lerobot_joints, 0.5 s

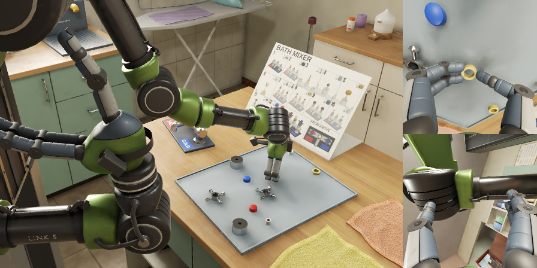R joints 2 -44 135 0 95 0, 77 -220 1464, -72 3 69, -69 2 -72, 126, tips 0 -75 146, 12 74 147, -12 74 147. L joints 6 15 59 -39 -55 -108, 562 331 875, 0 -1 -100, 49 87 -1, 18, tips 0 18 129, 12 -17 130, -12 -17 131. Torso joints 843. Base. Camera 220 -660 1666, 10 84 -53, 99 -11 0
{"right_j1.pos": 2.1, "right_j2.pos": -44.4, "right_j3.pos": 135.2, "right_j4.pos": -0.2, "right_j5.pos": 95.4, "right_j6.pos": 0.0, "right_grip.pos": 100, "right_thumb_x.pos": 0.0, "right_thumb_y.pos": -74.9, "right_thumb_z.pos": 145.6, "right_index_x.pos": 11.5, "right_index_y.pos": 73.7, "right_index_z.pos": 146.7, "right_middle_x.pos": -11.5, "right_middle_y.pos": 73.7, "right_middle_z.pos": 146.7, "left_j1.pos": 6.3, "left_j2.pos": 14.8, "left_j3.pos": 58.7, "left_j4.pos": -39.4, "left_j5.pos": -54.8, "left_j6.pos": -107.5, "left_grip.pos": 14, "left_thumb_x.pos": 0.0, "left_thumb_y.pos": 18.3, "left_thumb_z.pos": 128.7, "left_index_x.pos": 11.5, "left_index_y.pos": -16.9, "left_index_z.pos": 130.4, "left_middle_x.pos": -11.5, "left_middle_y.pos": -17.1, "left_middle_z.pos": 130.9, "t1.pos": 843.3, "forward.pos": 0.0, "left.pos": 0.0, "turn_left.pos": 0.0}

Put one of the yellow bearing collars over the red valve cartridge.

{"right_j1.pos": 2.1, "right_j2.pos": -44.4, "right_j3.pos": 135.1, "right_j4.pos": -0.2, "right_j5.pos": 95.3, "right_j6.pos": 0.0, "right_grip.pos": 100, "right_thumb_x.pos": 0.0, "right_thumb_y.pos": -74.8, "right_thumb_z.pos": 145.6, "right_index_x.pos": 11.5, "right_index_y.pos": 73.6, "right_index_z.pos": 146.8, "right_middle_x.pos": -11.5, "right_middle_y.pos": 73.6, "right_middle_z.pos": 146.8, "left_j1.pos": 11.5, "left_j2.pos": 9.3, "left_j3.pos": 76.8, "left_j4.pos": -36.1, "left_j5.pos": -66.7, "left_j6.pos": -113.1, "left_grip.pos": 2, "left_thumb_x.pos": 0.0, "left_thumb_y.pos": 15.0, "left_thumb_z.pos": 127.6, "left_index_x.pos": 11.5, "left_index_y.pos": -14.3, "left_index_z.pos": 129.0, "left_middle_x.pos": -11.5, "left_middle_y.pos": -13.8, "left_middle_z.pos": 129.4, "t1.pos": 843.4, "forward.pos": 0.0, "left.pos": -0.1, "turn_left.pos": 0.0}
